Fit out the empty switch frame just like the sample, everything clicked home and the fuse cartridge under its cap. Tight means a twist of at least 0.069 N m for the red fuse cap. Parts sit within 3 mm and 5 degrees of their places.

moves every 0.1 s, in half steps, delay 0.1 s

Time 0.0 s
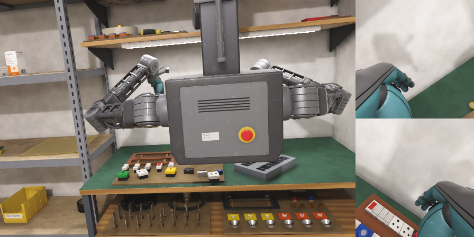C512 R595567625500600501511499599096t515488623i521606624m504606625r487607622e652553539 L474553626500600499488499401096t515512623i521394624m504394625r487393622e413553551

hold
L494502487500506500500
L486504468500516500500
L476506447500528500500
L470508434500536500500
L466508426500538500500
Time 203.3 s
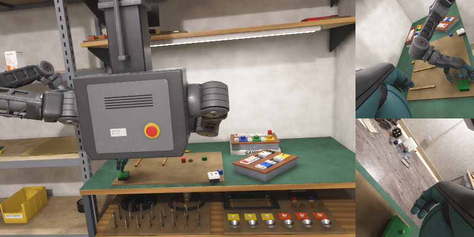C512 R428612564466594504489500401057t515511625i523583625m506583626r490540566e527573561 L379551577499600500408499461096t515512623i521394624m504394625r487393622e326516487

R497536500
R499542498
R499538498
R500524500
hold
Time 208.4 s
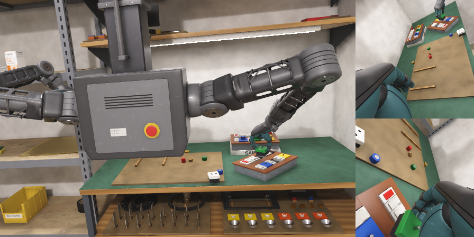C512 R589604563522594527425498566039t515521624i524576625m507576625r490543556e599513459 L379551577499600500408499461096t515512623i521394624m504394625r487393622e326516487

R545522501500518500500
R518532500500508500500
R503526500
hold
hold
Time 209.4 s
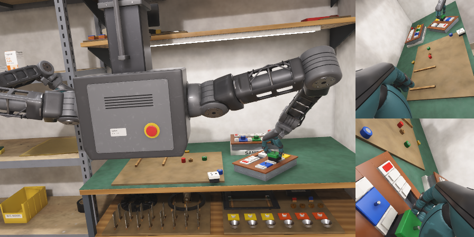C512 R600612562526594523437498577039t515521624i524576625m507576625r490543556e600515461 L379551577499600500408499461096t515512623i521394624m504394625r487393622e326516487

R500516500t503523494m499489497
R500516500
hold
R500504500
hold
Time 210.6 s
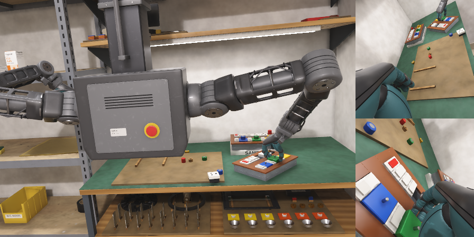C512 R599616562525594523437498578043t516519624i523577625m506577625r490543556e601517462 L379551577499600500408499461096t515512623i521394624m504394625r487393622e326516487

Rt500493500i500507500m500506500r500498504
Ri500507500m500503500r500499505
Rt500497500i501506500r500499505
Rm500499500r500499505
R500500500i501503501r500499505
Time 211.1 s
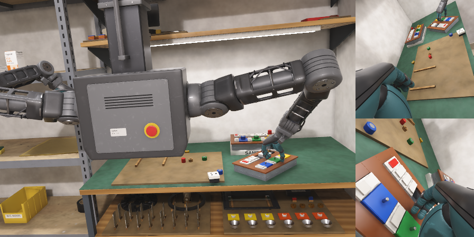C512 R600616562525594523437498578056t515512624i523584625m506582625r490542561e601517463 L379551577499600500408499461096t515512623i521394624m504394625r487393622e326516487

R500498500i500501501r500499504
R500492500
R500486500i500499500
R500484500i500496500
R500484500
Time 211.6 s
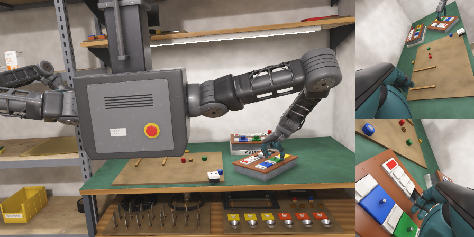C512 R600614562526594523437498578056t515512624i524585626m506581625r490540566e601516462 L379551577499600500408499461096t515512623i521394624m504394625r487393622e326516487

R501488502494500508500i500497500
R503490503488500513500t500506500i500495499m500494500
R502494506483500517500t500512500i500488499m500488500e508508519
R504496505483500517500i500488500m500488500
R504498505484500519500t500511500i500488500m500488500
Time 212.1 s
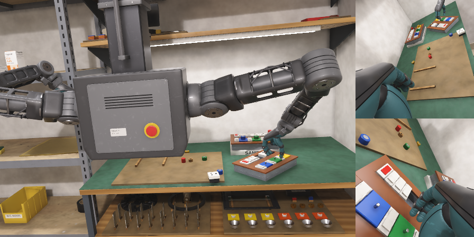C512 R600612562516598514437499578039t515520625i524574625m506573625r490540566e601516463 L379551577499600500408499461096t515512623i521394624m504394625r487393622e326516487

R502498506484500519500t500510500i500490500m500495500
R502502506483500517500t499503500i500495500m500495500
R504506505485500516500t499504500i500497500m500497500
R501514502491500511500t500503499
R500522500t501513496i499493498m500494498r500500498
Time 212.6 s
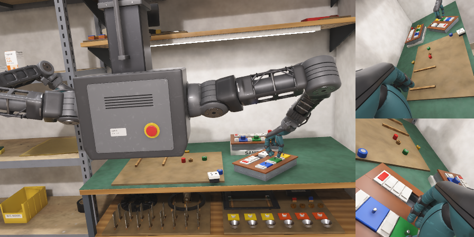C512 R600613563501600501437500578019t515529625i524563625m506563625r490540566e604521468 L379551577499600500408499461096t515512623i521394624m504394625r487393622e326516487

R497528497t500504499i499498499m500498499r500499500
R498528494t501509497i499495498m500495498r500500498
R497530490t500496501i500503501m500501501r500500501
R495540488t500501500i500500501m500499500r500501499
R495540488t501506499i500497500m500497499r500500497
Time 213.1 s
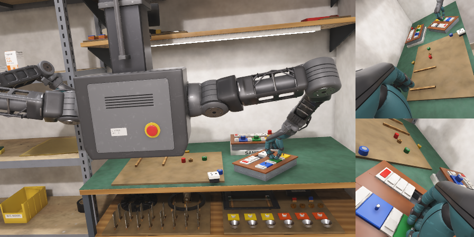C512 R600616563500600501437499578007t516537622i523559623m506558623r490540565e605523470 L379551577499600500408499461096t515512623i521394624m504394625r487393622e326516487

Rt501509498i499496500r500500497
Rr500500497
Rt500507498r500500497
R495538488t500506499i499497500
R496528493t500502500i500499500m500502501r499500500
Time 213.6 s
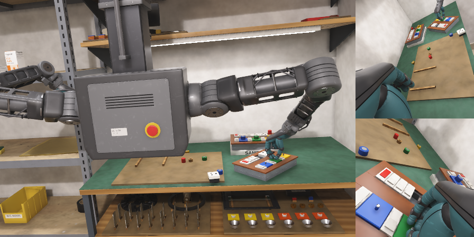C512 R600616563499600501437499578005t516537622i523559624m506556623r490541560e605523470 L379551577499600500408499461096t515512623i521394624m504394625r487393622e326516487

R499514496t500496501i500503501m500507502r500500504
R499504498t499491502i501506501m500510502r500500506
R501492502t499489503i501507502m500508502
R501474502t499489503i501508502m500506502r500500503
R500454503t500494501i500503501m500502501
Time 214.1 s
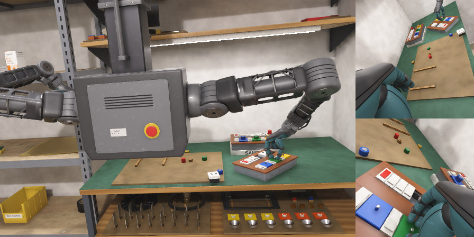C512 R600614563500600500437500577023t515528625i524566626m506566625r490540566e605522469 L379551577499600500408499461096t515512623i521394624m504394625r487393622e326516487

R501432502t500499500
R500414500t500501500i500499500
R501408502t500502500
R500416500
R500434500
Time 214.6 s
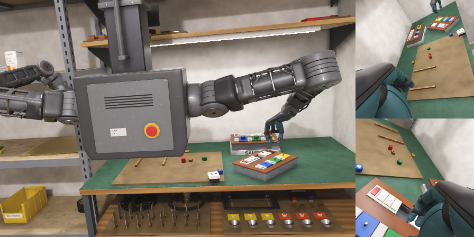C512 R600593563500600500437500577024t515527625i524566626m506566626r490540566e601516463 L379551577499600500408499461096t515512623i521394624m504394625r487393622e326516487

R500456500
R498478501
hold
R500500500
hold
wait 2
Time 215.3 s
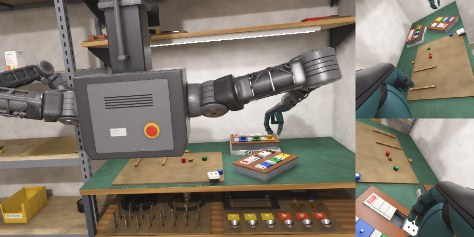C512 R600587563500600500437500577023t515528625i524566626m506566626r490540566e601515462 L379551577499600500408499461096t515512623i521394624m504394625r487393622e326516487

hold
R500502500
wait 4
B500502499
B500505499
B500508500
B500509500
B500509500
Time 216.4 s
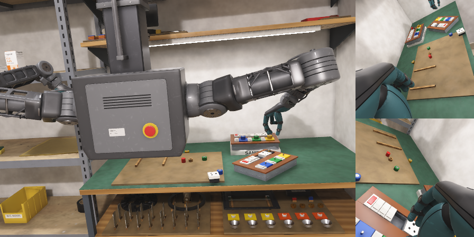C512 R598587563500600500437500578023t515528625i524566626m506566626r490540566e599515462 L377551577499600500408499461096t515512623i521394624m504394625r487393622e324516487

R503500500 B500509500
B500508500
B500505500
B500502500
B500501500
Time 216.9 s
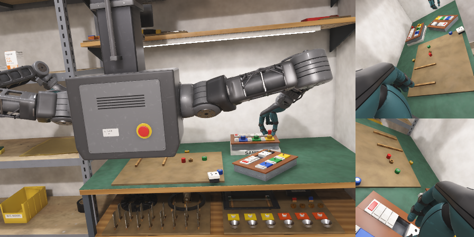C512 R594587563500600500437500577023t515528625i524566626m506566626r490540566e595515463 L373551578499600500408499461096t515512623i521394624m504394625r487393622e320516488

hold
B500502500
B500503500
B500504500
B499505500
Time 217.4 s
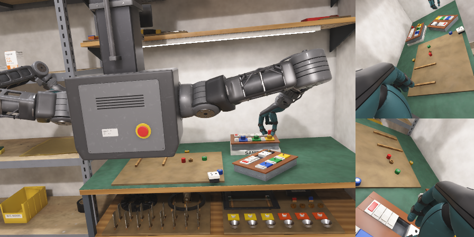C512 R593587563500600500437500578023t515528625i524566626m506566626r490540566e593515463 L372551578499600500408499461096t515512623i521394624m504394625r487393622e319516488

B499505500
B500505500
B501505500
B500505500
B500504500
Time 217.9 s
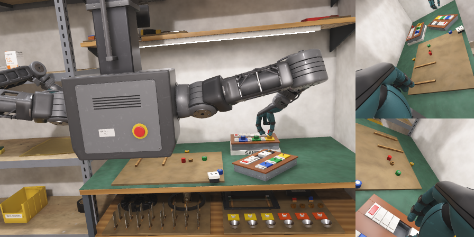C512 R590587564500600500437500578023t515528625i524566626m506566626r490540566e591515463 L369551578499600500408499461096t515512623i521394624m504394625r487393622e316516488

B500503500
B500503500
hold
hold
R500500500
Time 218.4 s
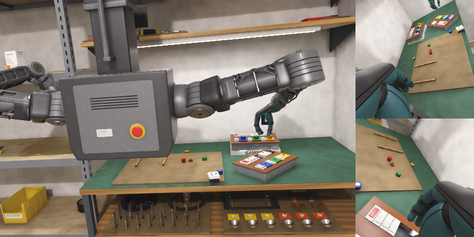C512 R589587564500600500437500578023t515528625i524566626m506566626r490540566e590515463 L368551578499600500408499461096t515512623i521394624m504394625r488393622e315516489

hold
hold
hold
hold
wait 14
R500496500 L500496500
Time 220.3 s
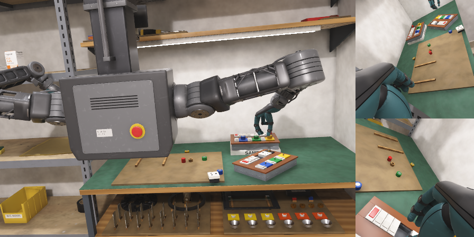C512 R589587564500600500437500578023t515528625i524566626m506566626r490540566e590515463 L368551578499600500408499461096t515512623i521394624m504394625r488393622e315516489

R500482500e500482500 L500482500e500482500
R500466500e500464500 L500466500e500464500
R500452500e500454500 L500452500e500454500
R500446500e499454498 L500446500e500456503
R500448500e499456498 L500448500e500458503
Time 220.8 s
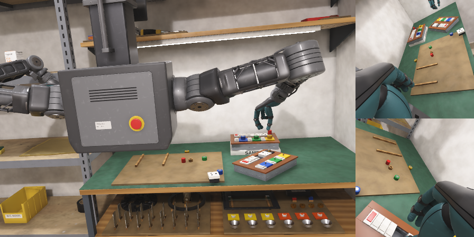C512 R589579564500600500437500578023t515528625i524566626m506566626r490540566e590509463 L368543578499600500408499461096t515512623i521394624m504394625r488393622e315510489

R500458500e500458500 L500458500e500460500
R500462500e501460502 L500462500e500460500
R500460500e501458502 L500460500e500458500
R501460502e501458502 L500462500e502456499
R500470500e503462503 L500472500e500456497
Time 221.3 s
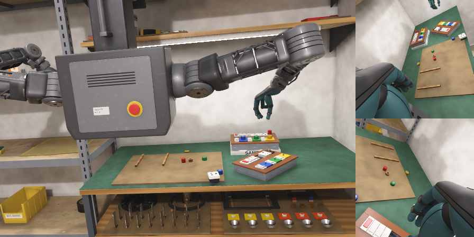C512 R589566564500600500437500578023t515528625i524566626m506566626r490540566e589495463 L368530578499600500408499461096t515512623i521394624m504394625r488393622e315496489

Re501478502 L500486500e500474497
hold
hold
hold
hold
R498500501
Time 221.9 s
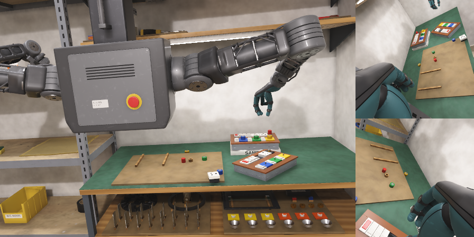C512 R589565564500600500437500578023t515528625i524566626m506566626r490540566e590492463 L368528578499600500408499461096t515512623i521394624m504394625r488393622e315493488

R486512499499494498500
R453538491496480498500
R407570477492462499500e513530518
R363592462492444499500e517544523
R332596448494430500500e519548534
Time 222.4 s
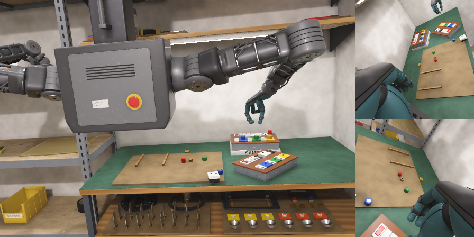C512 R575575561502600496423504564023t515528625i524566626m506566626r490540566e591495465 L368528578499600500408499461096t515512623i521394624m504394625r488393622e315493489

R321584435498422501500e518548543
R328562428504422505500e515548542
R355540429506432508500e511540535
R395522442505450506500e508528528
R440508464504472505500
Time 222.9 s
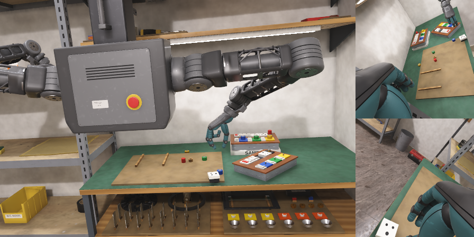C512 R533593544502600499400502504023t515528625i524566626m506566626r490540566e595507475 L368528578499600500408499461096t515512623i521394624m504394625r488393622e315494489

R478502487
R496500498498498501500
hold
R501500502500500500500
R503506500
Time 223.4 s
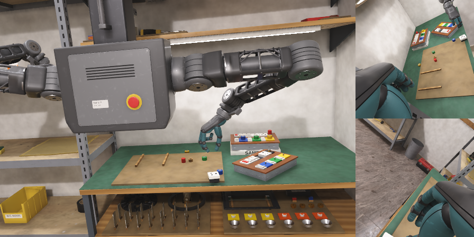C512 R528593541500600500400500495023t515528625i524566626m506566626r490540566e596509477 L368528578499600500408499461096t515512623i521394624m504394625r488393622e315493489

R500526500
R498550501t500494500i500506500m500505500
R500570500t500483500i500517500m500517500
R500574500
R502560499t500489499
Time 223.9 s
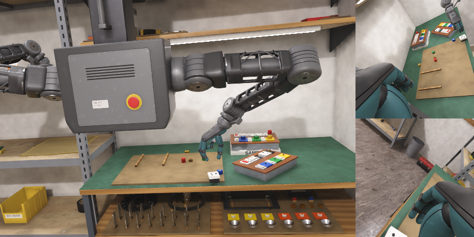C512 R528605541500600500400500496043t515518625i524576626m506576626r490540566e596512481 L368528578499600500408499461096t515512623i521394624m504394625r488393622e315493489

R500540500
R500520500
R500506500
hold
hold
hold
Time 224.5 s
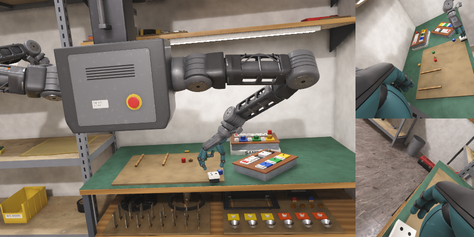C512 R528612541500600501400500496057t515511624i524583626m506583626r490540566e597516485 L368528578499600500408499461096t515512623i521394624m504394625r488393622e315493489

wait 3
R498498501
hold
hold
R500504500
R500520500501498502500
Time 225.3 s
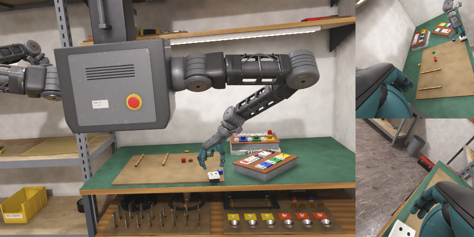C512 R528612542500600501400500496057t515511624i524583626m506583626r490540566e597516485 L368528578499600500408499461096t515512623i521394624m504394625r488393622e315493489

R500538500
R500544500
R500540500500498500500
R500524500
hold
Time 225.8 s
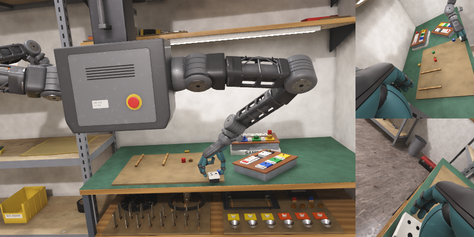C512 R528621542500600501400500494057t515511624i524583626m506583626r490540566e597520489 L368528578499600500408499461096t515512623i521394624m504394625r488393622e315493489

hold
Rt500506501i500494500m500494500
Ri500489500m500489500
Rt500506500i500493500m500494500
Rt500504500i500494500m500494500
Rt500501499i500498499m500499499
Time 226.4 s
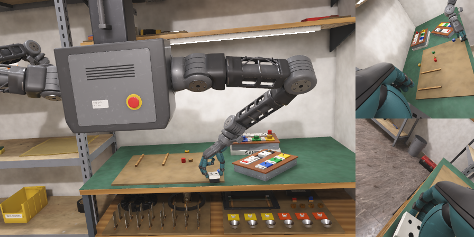C512 R528621542500600501400500494043t515516625i524575626m506575626r490540566e597521490 L368528578499600500408499461096t515512623i521394624m504394625r488393622e315493489

Rt501516497i499490498m500491497r500500498
Rt503532491i498484496m499485495r500500497
Rt504539487i498481495m499482494
R500496500t504536488m499484494r500500497
R500476500t503534490m500484495r500500497
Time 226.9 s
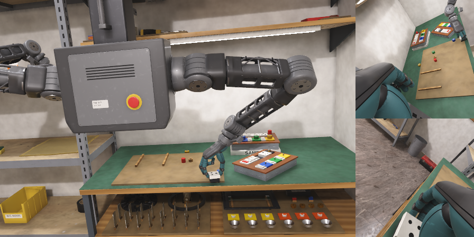C512 R528621542500600501400500494039t515519624i524573625m506573625r490540563e597521489 L368528578499600500408499461096t515512623i521394624m504394625r488393622e315493489

R501454502500504500500t503529492i498484496m500486496
R508452506500516500500t502524494i498487497m500488497r500500497
R515462511500528500500t502519496i498490498m499491498
R518478511500536500500t501514498i499492499m499493499r500501497
R518490511500540500500t501511498i499493499m499494498r500501497
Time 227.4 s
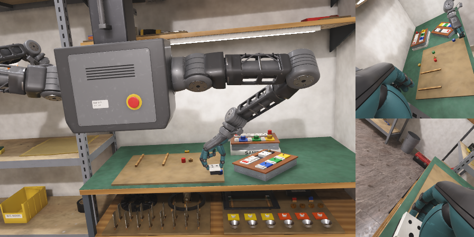C512 R530612543500600501400500508040t515518624i524573625m506573625r490540559e597514482 L368528578499600500408499461096t515512623i521394624m504394625r488393622e315493489

R520498512500540500500t501510499i500494499m500495499
R519498513500540500500r500501498
R519498513500538500500t501515497i499492498m500494498
R519496513500538500500t502519496i499491498m500492497r500502499
R520498512500540500500e496490480
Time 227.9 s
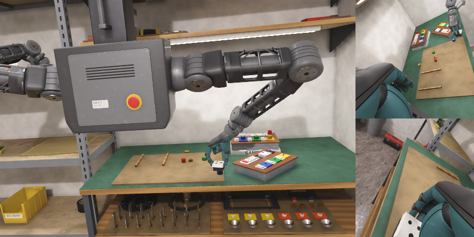C512 R534611546500600501408500540040t515517625i524573625m506573625r490542556e596510478 L368528578499600500408499461096t515512623i521394624m504394625r488393622e315493489

R519498513500540500500t502521496i499490498m500491498
R520496514500540500500t502522495i499489498m499490497
R519496513500540500500
R519496513500540500500
R519498513500540500500t502521496
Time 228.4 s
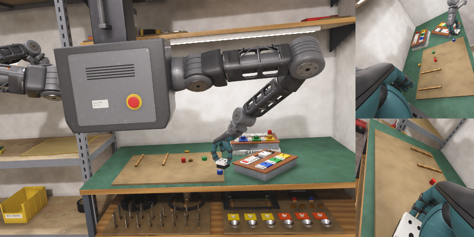C512 R540610550500600501428500570040t515518624i524573625m506573625r490544555e595507474 L368528578499600500408499461096t515512623i521394624m504394625r488393622e315493489

R520496514499540498500
R520496514499540498500t501519496m500491497
R522498513500540500500
R520498512500540500500
R519496513500540500500t501518497i499491498m500492498e496522480
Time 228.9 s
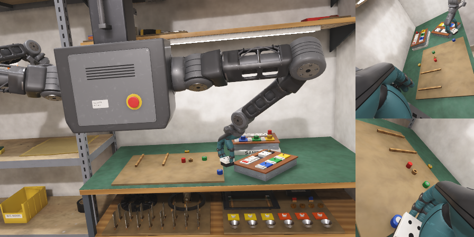C512 R545609553501600500458500591040t515518624i524572625m506573625r490544555e594508469 L368528578499600500408499461096t515512623i521394624m504394625r488393622e315493489

R519496513502540499500e497520484
R519496513502540499500e499516493
R520498512500540500500e503512500
R520498514500540500500e502512506
R520496514500540500500e502510512 L500500500
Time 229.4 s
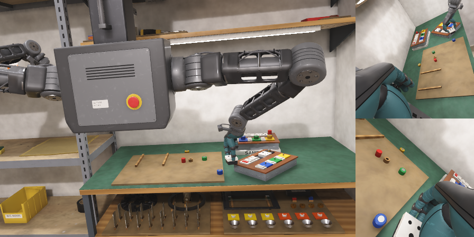C512 R550609556501600500493500600040t514518624i524572625m507573625r490544555e593512467 L368528578499600500408499461096t515512623i521394624m504394625r488393622e315493489

R519496513500540500500e503512513 Le499502498
R519496513500538500500
R519498513500538500500
R519498513499540498500
R519496513499540498500
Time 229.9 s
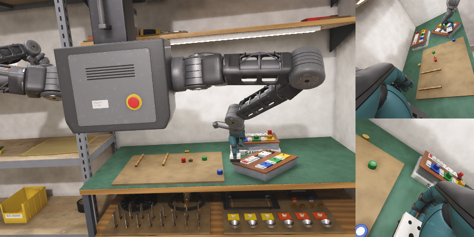C512 R555608559500600500529500596040t514518624i524572625m507573625r490544555e594515470 L368528578499600500408499461096t515512623i521394624m504394625r488393622e315494489

R519496513500540500500
R522498513500540500500
R522498513500538500500
R519496513499538498500t502517497
R519496513499540498500
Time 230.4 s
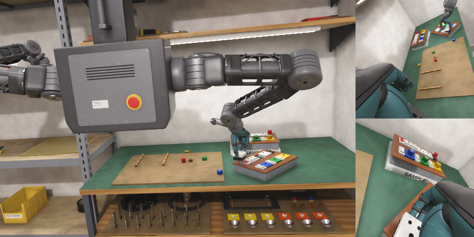C512 R561607563499600500564501577040t514518624i524572625m507573625r490544555e596516481 L368528578499600500408499461096t515512623i521394624m504394625r488393622e315494489

R519496513500540500500
R519496513500538500500t502518496
R519498513502538499500
R520496514502540499500
R520498514499540498500t502519496
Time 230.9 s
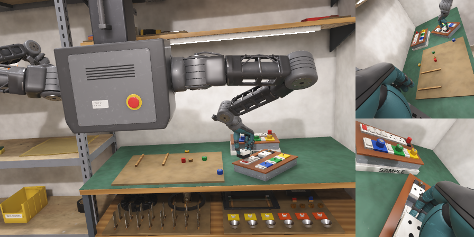C512 R566606566499600500587500549040t515518624i524572625m507573625r490544555e597517491 L368528578499600500408499461096t515512623i521394624m504394625r488393622e315494489

R519496513499540498500t502520496i499490498m499491498
R519496513500538500500t502521496e497498539
R520498512500538500500m499491497e496496538
R522496513500540500500t502520496e494496539
R519496513500540500500
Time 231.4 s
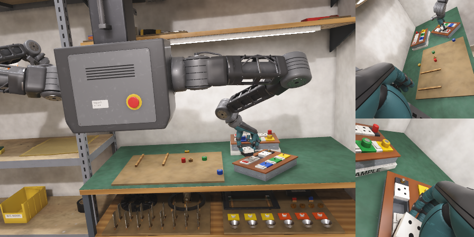C512 R571605569499600500598501519040t515518624i524572625m506573625r490544555e596517500 L368528578499600500408499461096t515512623i521394624m504394625r488393622e315494489

R519496513500538500500
R519498513499538498500
R519498513499540498500
R519498513500540500500
R519496513500538500500
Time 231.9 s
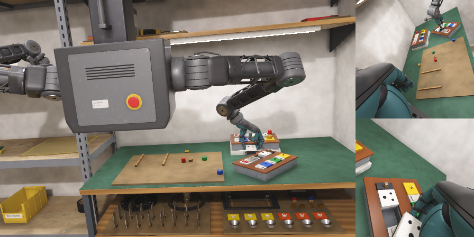C512 R576605573499600500598501482040t515518624i524572625m506572625r490544555e595517508 L368528578499600500408499461096t515512623i521394624m504394625r488393622e315494489

R520496512500538500500
R520496514502540499500
R522498513502540499500
R519496513500538500500
R519498513500538500500e493498522
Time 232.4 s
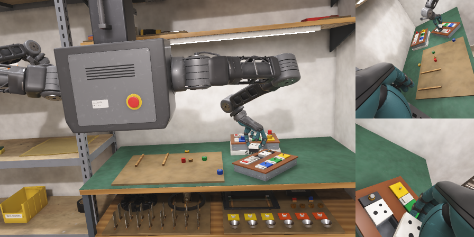C512 R582604576500600501584501445040t515518624i524572625m506572625r490544555e593518515 L368528578499600500408499461096t515512623i521394624m504394625r488393622e315494489

R519500513500540500500e491498526
R519506513500536500500
R512522508500524500500
R505534503500512500500
R500526500
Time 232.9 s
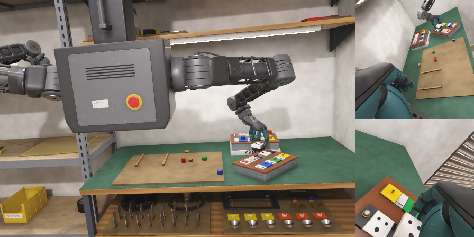C512 R586606579499600501565501424040t515518624i524572625m506572625r490544555e591519520 L368528578499600500408499461096t515512623i521394624m504394625r488393622e315494489

hold
hold
hold
R503512497499500498500
R503524495
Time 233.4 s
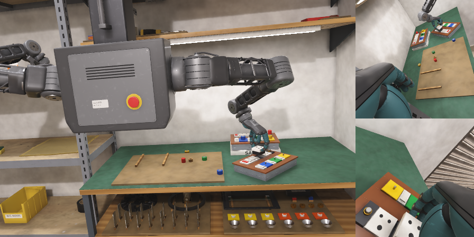C512 R586609579499600501564501423040t515518624i524572625m506572625r490544555e590520521 L368528578499600500408499461096t515512623i521394624m504394625r488393622e315494489

R502528496499502498500
R500522500t501519496m500492498
R500516500
R500512500
R502512499
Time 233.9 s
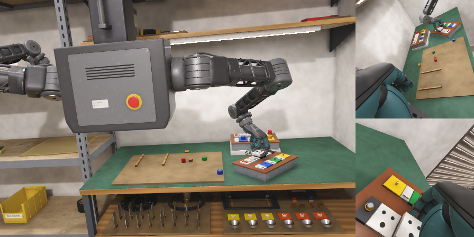C512 R587615578500600500563500422040t515518624i524572625m506573625r490544555e589522523 L368528578499600500408499461096t515512623i521394624m504394625r488393622e315494489

R502516499
R502512499
hold
hold
Rt500510499i499495499m500496499
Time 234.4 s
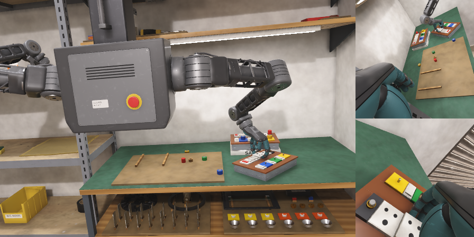C512 R587617578500600501563500422040t515517624i524572625m506572625r490544555e589523524 L368528578499600500408499461096t515512623i521394624m504394625r488393622e315494489

R500502500t500501500i500501500m500500501
Rt500498500i500502500m500502500
Rt500496500i500504500m500504500
Rt500494500i500508500m500509500r500499502
Rt501494500m500509500r500499505
Rt501494500i500504500m500508500r500499505
Rt501495500m500505500r500499505
